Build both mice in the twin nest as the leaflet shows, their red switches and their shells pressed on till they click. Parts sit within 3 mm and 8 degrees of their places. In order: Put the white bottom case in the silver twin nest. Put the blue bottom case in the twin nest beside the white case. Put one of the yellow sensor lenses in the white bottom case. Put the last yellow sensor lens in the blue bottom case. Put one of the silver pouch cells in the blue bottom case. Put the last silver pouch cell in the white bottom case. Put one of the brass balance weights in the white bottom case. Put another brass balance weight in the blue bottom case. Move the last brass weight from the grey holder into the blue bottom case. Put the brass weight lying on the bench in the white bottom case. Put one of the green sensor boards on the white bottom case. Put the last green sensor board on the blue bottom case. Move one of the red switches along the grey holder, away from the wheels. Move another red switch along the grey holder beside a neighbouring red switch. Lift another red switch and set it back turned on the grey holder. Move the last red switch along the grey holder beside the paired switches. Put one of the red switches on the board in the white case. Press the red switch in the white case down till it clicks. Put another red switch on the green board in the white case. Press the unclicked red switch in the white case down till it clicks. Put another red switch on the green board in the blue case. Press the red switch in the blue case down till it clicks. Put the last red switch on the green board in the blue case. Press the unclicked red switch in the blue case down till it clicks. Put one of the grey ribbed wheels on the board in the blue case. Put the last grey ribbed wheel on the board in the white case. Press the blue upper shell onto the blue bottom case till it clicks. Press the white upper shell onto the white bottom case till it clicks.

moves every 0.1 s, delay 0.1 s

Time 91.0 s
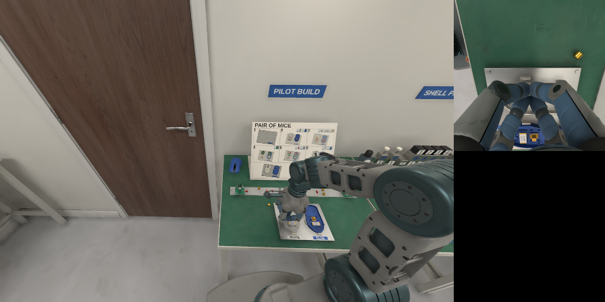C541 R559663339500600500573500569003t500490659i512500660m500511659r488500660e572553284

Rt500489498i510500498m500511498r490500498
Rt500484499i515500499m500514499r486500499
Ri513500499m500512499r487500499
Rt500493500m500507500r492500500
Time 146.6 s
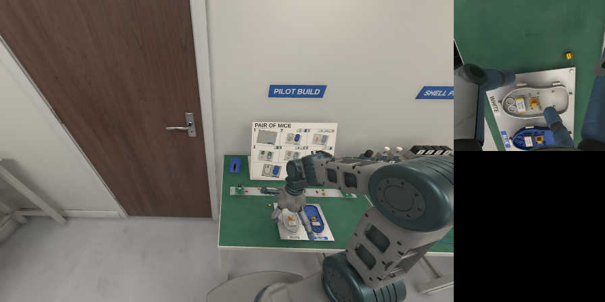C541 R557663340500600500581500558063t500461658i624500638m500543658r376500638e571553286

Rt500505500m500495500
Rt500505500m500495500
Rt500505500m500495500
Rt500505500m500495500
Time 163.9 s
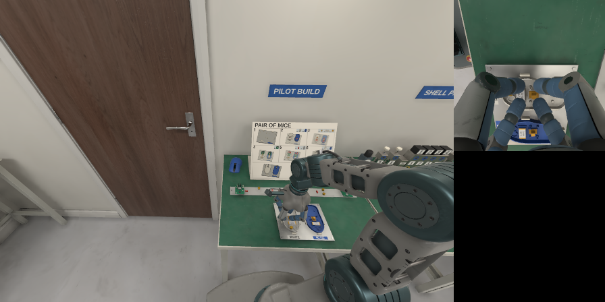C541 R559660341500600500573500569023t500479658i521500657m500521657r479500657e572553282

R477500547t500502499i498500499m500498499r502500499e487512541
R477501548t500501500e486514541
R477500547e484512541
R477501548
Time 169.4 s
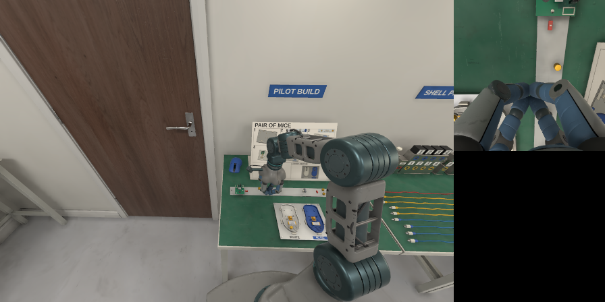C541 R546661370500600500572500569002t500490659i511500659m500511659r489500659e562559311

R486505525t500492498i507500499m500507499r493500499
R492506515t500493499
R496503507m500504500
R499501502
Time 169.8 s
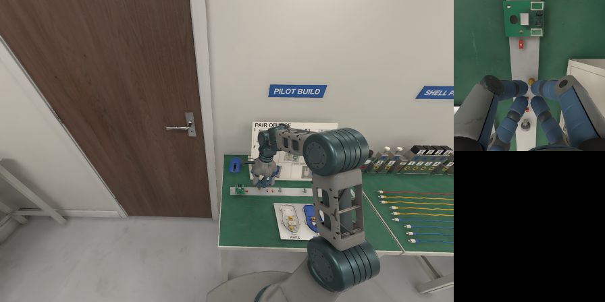C541 R540663381500600500573500569015t500483657i517500658m500517657r483500658e558563321

hold
hold
R500507499
R501514499
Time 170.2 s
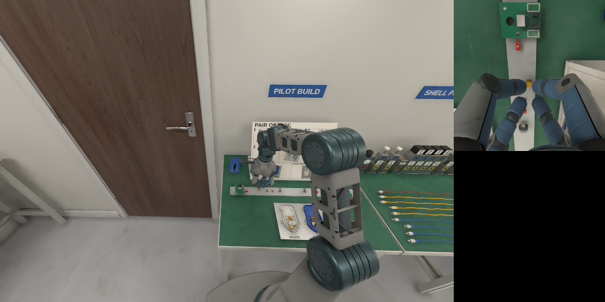C541 R539663381500600500573500569018t500481657i519500658m500519658r481500658e557563321

R501517500
R500515500
R500512500
R500508500
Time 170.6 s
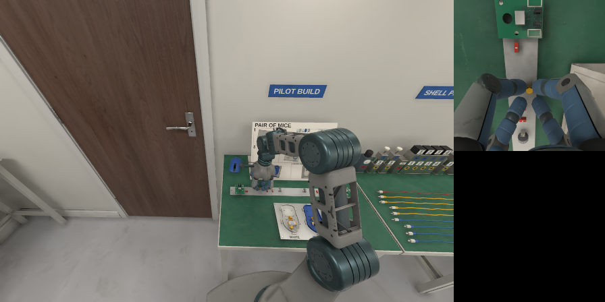C541 R540670381500600500573500569018t500481657i519500658m500519658r481500658e557565324

R500504500
hold
hold
Rt500505500i495500500m500495500r505500500
hold
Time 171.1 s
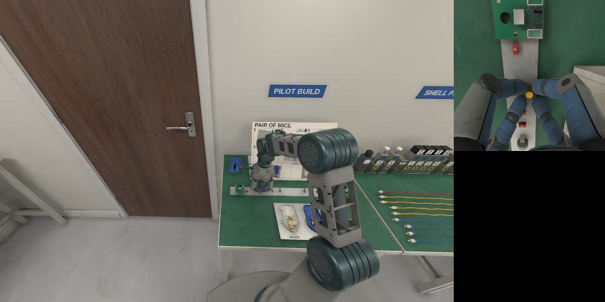C541 R540672381500600500573500569018t500481657i518500658m500518658r482500658e557565324

Rt500505500i495500500m500495500r505500500
Rt500505500i495500500m500495500r505500500
Rt500501500i499500500m500499500r501500500
Rt500501499i497500498m500497498r503500498
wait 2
Ri498500499r502500499
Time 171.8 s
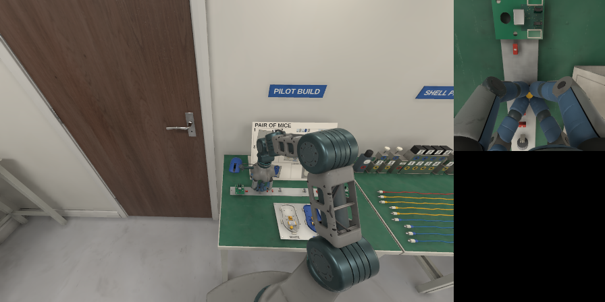C541 R540672381500600500573500569009t500486657i514500657m500514657r486500657e557565324

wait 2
R502490496
R505480492
R511478480m500498499
R518483469
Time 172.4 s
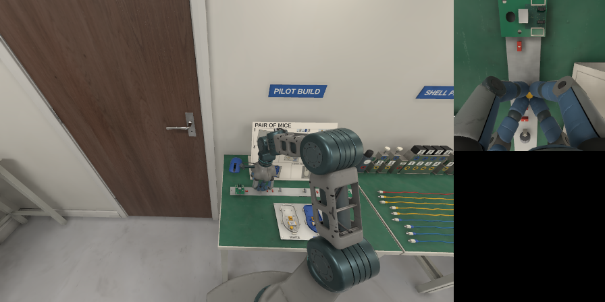C541 R540669380500600500572500569009t500486657i514500657m500514657r486500657e558563321

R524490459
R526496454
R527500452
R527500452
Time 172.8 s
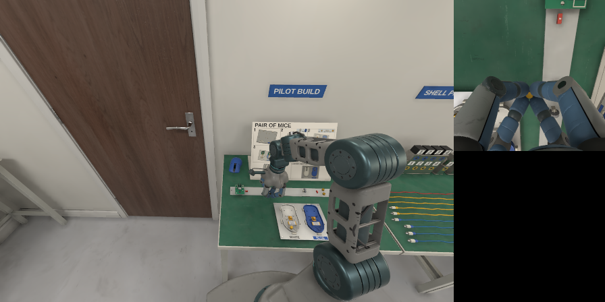C541 R550663363500600501573499569009t500486657i514500657m500514657r486500657e565557305

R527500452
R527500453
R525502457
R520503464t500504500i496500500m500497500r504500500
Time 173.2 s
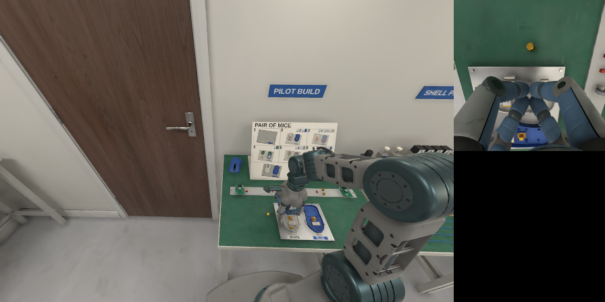C541 R561663343500600501572499569007t500487657i513500657m500513657r487500657e572553287

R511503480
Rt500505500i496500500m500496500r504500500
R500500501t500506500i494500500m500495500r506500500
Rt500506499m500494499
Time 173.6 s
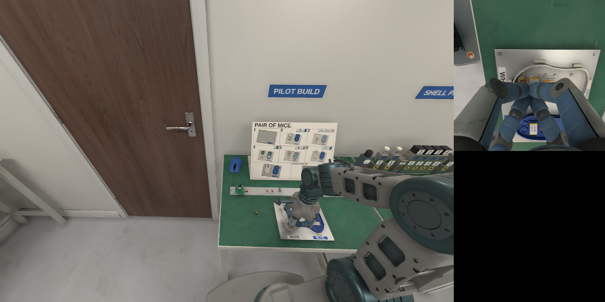C541 R567664333500600501572500569005t500488658i512500658m500512658r488500658e574552278

Rt500504498i496500498m500497498r504500498
R500500500t500503497i497500497r503500497
Rt500496498i504500498m500504498r496500498
Rt500487499i512500499m500512499r488500499
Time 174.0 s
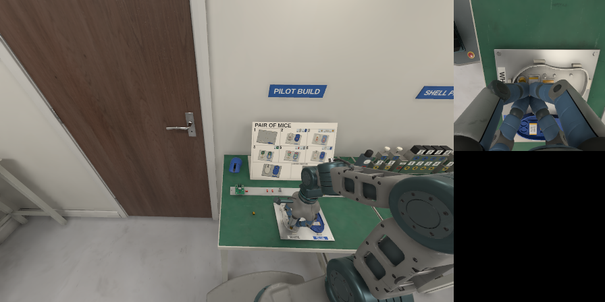C541 R567664333500600500572500569004t500489659i511500659m500512658r489500659e574552278

Rt500485499i515500499m500514500r485500499
hold
Rm500506500
hold
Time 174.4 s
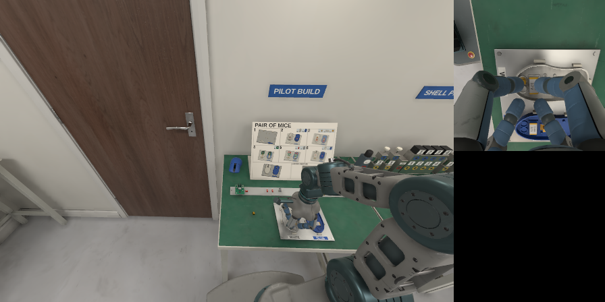C541 R567664333500600500573500569030t500475657i524500658m500524658r476500658e574552278

hold
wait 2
R500495500
R500491500
R500493500
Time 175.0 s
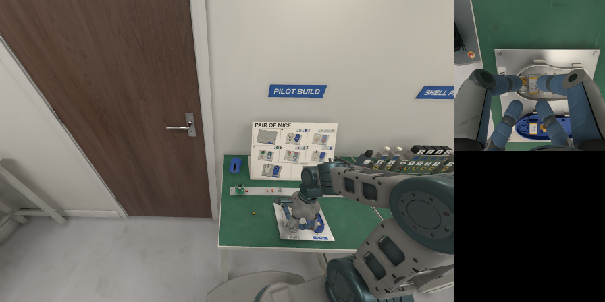C541 R567663333500600500572500569034t500473657i527500657m500527658r473500657e574552278

hold
hold
Rt500499500i501500500m500501500r499500500
Rt500490503i513500504m500510503r487500504
Rt500469506i544500506m500531506r456500506
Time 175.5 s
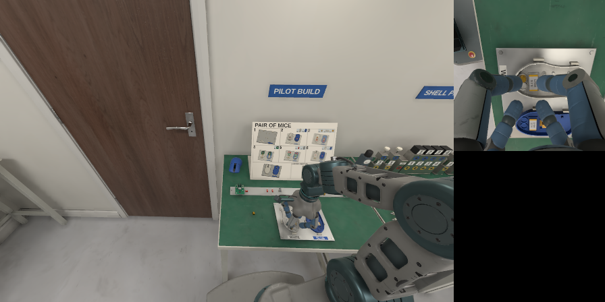C541 R567661333500600500573500569035t500473657i527500657m500527658r473500657e574552277

Rt500448503i573500495m500552503r427500495
Rt500448497i579500480m500555497r421500480
Rt500464494i556500476m500540494r444500476
hold
